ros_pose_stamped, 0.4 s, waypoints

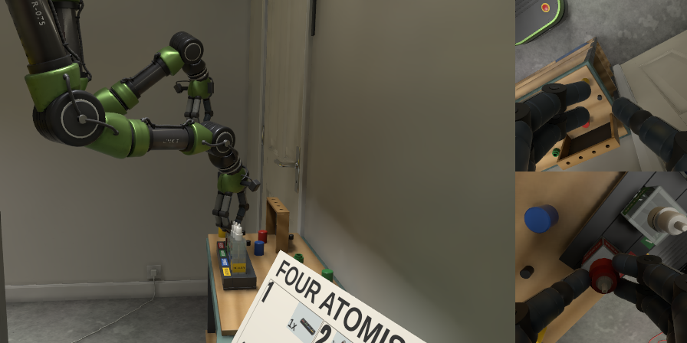R 496 83 917, 0 0 -100, -71 -70 0, 16, tips 0 -17 145, 12 17 146, -12 16 146. L 424 341 1141, 0 0 -100, 58 82 0, 17, tips 0 18 145, 12 -17 147, -12 -16 146. Base. Camera 370 -1088 1251, 16 97 -16, 99 -15 3
right_pose: {position: {x: 0.4962, y: 0.0834, z: 0.9166}, orientation: {x: -0.922, y: 0.387, z: 0.001, w: 0.001}}
right_gripper: {position: 0.0162}
right_thumb: {thumb_x: 0.0000, thumb_y: -0.0166, thumb_z: 0.1449}
right_index: {index_x: 0.0115, index_y: 0.0171, index_z: 0.1459}
right_middle: {middle_x: -0.0115, middle_y: 0.0162, middle_z: 0.1460}
left_pose: {position: {x: 0.4243, y: 0.3408, z: 1.1412}, orientation: {x: 0.302, y: 0.953, z: 0.002, w: 0.001}}
left_gripper: {position: 0.0170}
left_thumb: {thumb_x: 0.0000, thumb_y: 0.0175, thumb_z: 0.1450}
left_index: {index_x: 0.0115, index_y: -0.0168, index_z: 0.1467}
left_middle: {middle_x: -0.0115, middle_y: -0.0163, middle_z: 0.1462}
base: {forward: 0.0000, left: 0.0000, turn_left: 0.000}

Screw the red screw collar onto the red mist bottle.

right_pose: {position: {x: 0.4963, y: 0.0833, z: 0.9159}, orientation: {x: -0.922, y: 0.387, z: 0.000, w: 0.001}}
right_gripper: {position: 0.0251}
right_thumb: {thumb_x: 0.0000, thumb_y: -0.0218, thumb_z: 0.1453}
right_index: {index_x: 0.0115, index_y: 0.0206, index_z: 0.1461}
right_middle: {middle_x: -0.0115, middle_y: 0.0197, middle_z: 0.1463}
left_pose: {position: {x: 0.4241, y: 0.3409, z: 1.1411}, orientation: {x: 0.302, y: 0.953, z: 0.002, w: 0.001}}
left_gripper: {position: 0.0171}
left_thumb: {thumb_x: 0.0000, thumb_y: 0.0169, thumb_z: 0.1449}
left_index: {index_x: 0.0115, index_y: -0.0166, index_z: 0.1466}
left_middle: {middle_x: -0.0115, middle_y: -0.0164, middle_z: 0.1461}
